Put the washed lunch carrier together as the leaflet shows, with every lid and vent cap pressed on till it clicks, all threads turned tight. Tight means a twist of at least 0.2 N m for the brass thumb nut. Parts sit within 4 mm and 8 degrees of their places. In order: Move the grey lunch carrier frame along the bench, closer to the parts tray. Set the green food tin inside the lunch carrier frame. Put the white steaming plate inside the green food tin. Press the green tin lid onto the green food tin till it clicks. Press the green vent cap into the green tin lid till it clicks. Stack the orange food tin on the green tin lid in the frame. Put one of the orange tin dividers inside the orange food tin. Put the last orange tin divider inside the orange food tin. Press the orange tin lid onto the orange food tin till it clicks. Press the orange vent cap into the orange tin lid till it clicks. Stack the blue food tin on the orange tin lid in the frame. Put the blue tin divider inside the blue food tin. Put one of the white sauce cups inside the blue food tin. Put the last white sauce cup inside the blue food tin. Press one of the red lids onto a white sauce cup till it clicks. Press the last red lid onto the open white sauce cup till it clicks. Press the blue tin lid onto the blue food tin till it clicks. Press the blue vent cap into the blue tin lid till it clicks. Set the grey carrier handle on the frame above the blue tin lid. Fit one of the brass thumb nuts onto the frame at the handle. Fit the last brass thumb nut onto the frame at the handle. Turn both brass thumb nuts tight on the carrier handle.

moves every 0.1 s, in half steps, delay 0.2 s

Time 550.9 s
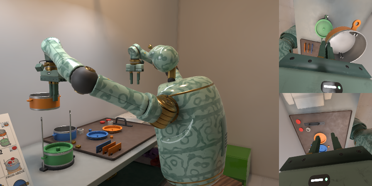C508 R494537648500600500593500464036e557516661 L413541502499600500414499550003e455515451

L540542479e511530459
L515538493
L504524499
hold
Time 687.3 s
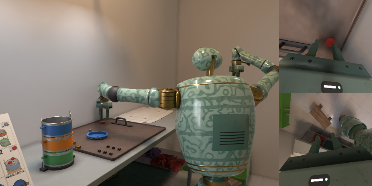C508 R671537670500600500516500401036e714516622 L441602662500600500415500552044e467547594

L479528508
L491528503
L498516499
hold
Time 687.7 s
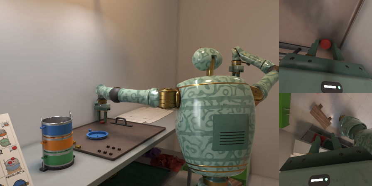C508 R671537670500600500516500401036e714516622 L437607663500600500414500551044e469549598

hold
hold
L498498499500500500493
hold
L500500500500500500493
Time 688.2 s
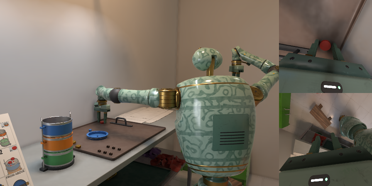C508 R671537670500600500516500401036e714516622 L437608663500600500414500551044e469550598

hold
L501500498500500500493
hold
hold
hold
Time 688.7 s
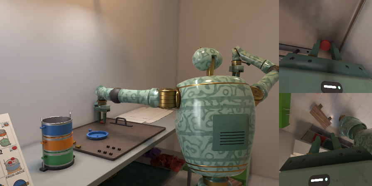C508 R671537670500600500516500401036e714516622 L437608663500600500414500551035e469550598

L501476498
L501448496500498500500
L506424487500486500500
L507410479500472500500
L507402473500466500500
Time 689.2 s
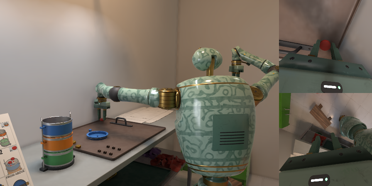C508 R671537670500600500516500401036e714516622 L437601663500600500413500549035e469547598

L510402470500464500500
L510402470500462500500
L510402470501462498500
L510400470501462498500
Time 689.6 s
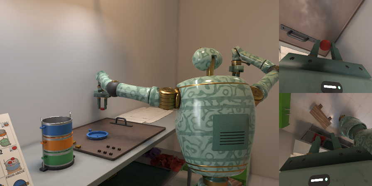C508 R671537670500600500516500401036e714516622 L439580657499600500403499525035e466539591

L510402470498462499500e509448486
L509410471498466499500e512440489
L508422475500470500500e512446489
L504446482500478500500
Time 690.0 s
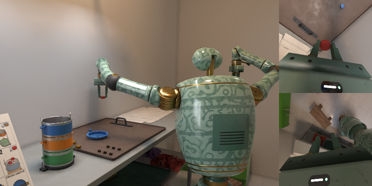C508 R671537669500600500516500401036e714515622 L441558650500600500400500497035e466529587

L502468488500488500500
L502486494
hold
hold
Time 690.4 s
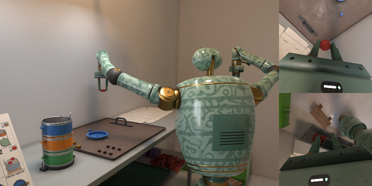C508 R671537669500600500516500401036e714516622 L442548647500600501401500484035e468521585

hold
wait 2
B500500502
B502500509
B504500520
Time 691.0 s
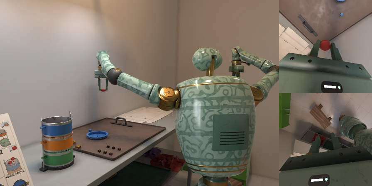C508 R671537670500600500516500401036e714516622 L442548647500600500401500484035e468521585

B505500531
B507500540
B508500549
B510500557
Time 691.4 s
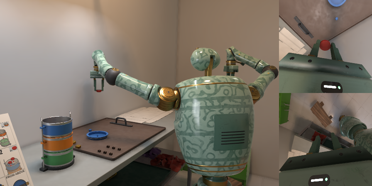C508 R661537676500600500523500403036e709516629 L434548637500600500403500477035e466521579

L498500499 B511500563
B512500568
B513501573
B513501577
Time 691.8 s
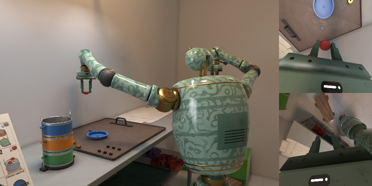C508 R635537689500600500540500408036e692516651 L419548610500600500409500459035e461521559

B513500579
B513500577
B513501576
B513501574
